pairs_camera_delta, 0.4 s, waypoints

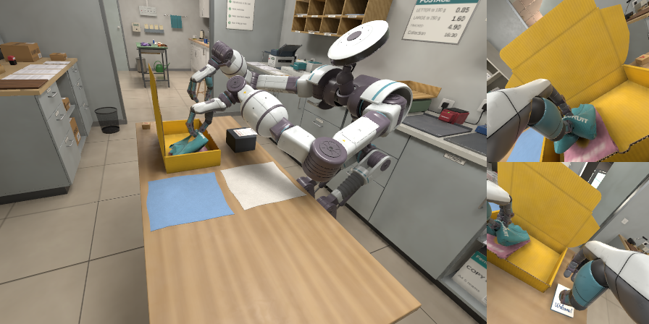R -219 -331 1191, -8 86 51, -92 14 -38, 31, tips 22 32 153, 30 84 155, 6 84 155. L -199 -127 976, -32 86 39, 86 10 51, 0, tips 20 -51 151, 30 -70 155, 6 -69 154. Base. Camera 525, 7 -85 -52

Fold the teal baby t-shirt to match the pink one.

R: position x=+0 y=+0 z=+0 grip=+1 thumb thumb_x=+0 thumb_y=+0 thumb_z=+0 index index_x=+0 index_y=+0 index_z=+0 middle middle_x=+0 middle_y=+0 middle_z=+0 | L: position x=+3 y=+13 z=+11 rotation rx=+1.5 ry=+2.1 rz=-3.2 thumb thumb_x=+4 thumb_y=-18 thumb_z=-7 index index_x=-1 index_y=+15 index_z=-6 middle middle_x=+0 middle_y=+5 middle_z=-2 | base forward=+0 left=+0 turn_left=+0.0
